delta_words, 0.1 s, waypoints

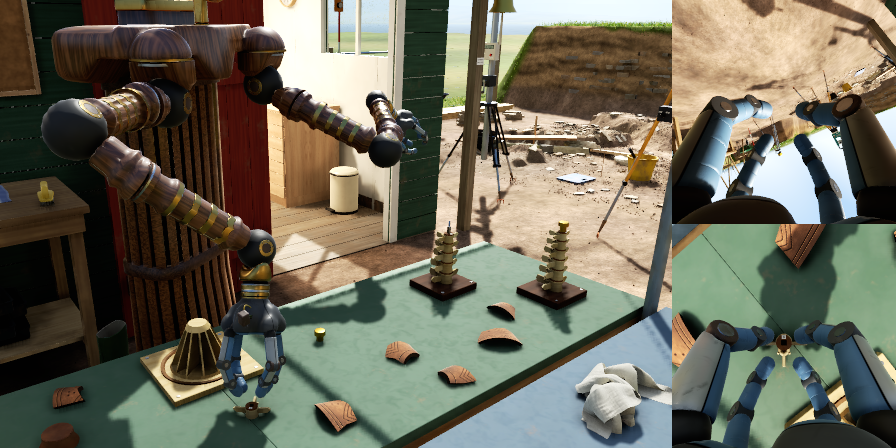R -173 706 1025, -2 90 -43, -68 30 67, 43, tips 0 -31 179, 31 0 179, 0 32 179, -31 0 179. L 327 463 2353, 62 64 45, -70 20 68, 48, tips 0 34 179, 34 0 179, 0 -34 179, -34 0 179. Base. Camera 769, 0 33 95, 100 0 0

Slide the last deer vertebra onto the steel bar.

R right 1 down 31 near 7 open 1t500500500i500500500m500500500r500500500 L right 0 close 1t500500500i500500500m500500500r501500500 B500500500
